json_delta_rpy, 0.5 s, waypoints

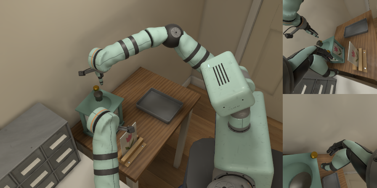R 633 -182 255, -1 0 -100, 41 -91 -1, 36, tips 13 15 105, 20 63 105, 5 64 105. L 511 67 248, -1 0 -100, -42 91 0, 36, tips 13 -15 105, 20 -64 105, 5 -64 105. Base. Camera 282 552 990, 16 -67 -72, -97 -23 0

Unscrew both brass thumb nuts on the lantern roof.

{"right": {"position": {"x": 28.8, "y": 0.2, "z": -19.9}, "rotation": {"roll": -0.3, "pitch": -0.4, "yaw": -21.3}, "grip": 0.45, "thumb": {"thumb_x": 0.1, "thumb_y": -0.3, "thumb_z": 0.0}, "index": {"index_x": 0.0, "index_y": -0.5, "index_z": 0.4}, "middle": {"middle_x": 0.0, "middle_y": -0.2, "middle_z": 0.1}}, "left": {"position": {"x": 60.4, "y": -95.4, "z": -11.7}, "rotation": {"roll": 0.0, "pitch": -0.3, "yaw": -35.0}, "thumb": {"thumb_x": 0.1, "thumb_y": 0.3, "thumb_z": 0.0}, "index": {"index_x": -0.1, "index_y": 0.5, "index_z": 0.1}, "middle": {"middle_x": 0.0, "middle_y": 0.1, "middle_z": 0.2}}, "base": {"forward": 0.1, "left": 0.2, "turn_left": 0.0}}
